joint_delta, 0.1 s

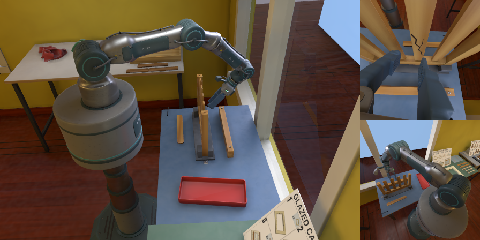R joints -21 82 53 14 84 29, 523 254 198, -66 0 -75, 19 97 -16, 45. Torso joints 405. Camera 382 -1001 1119, -2 77 -64, 100 -2 -6

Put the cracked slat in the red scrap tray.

R491527444522580396500
